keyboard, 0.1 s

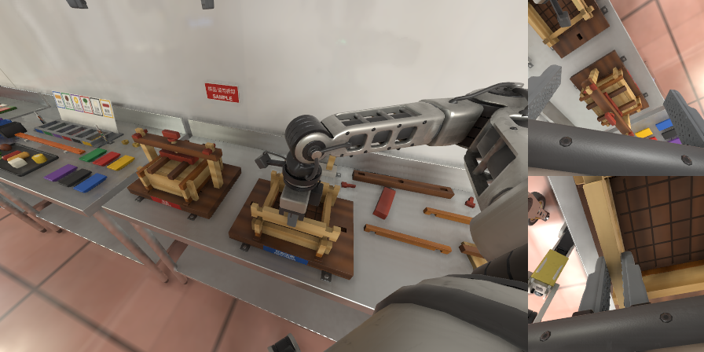R 68 358 253, 0 100 0, 34 0 94, 13. L -119 -14 260, 0 100 0, -91 0 -43, 110. Base. Head -25 42. Camera 489, 0 67 74, 100 0 0

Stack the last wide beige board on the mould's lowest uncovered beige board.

R> s1 x13
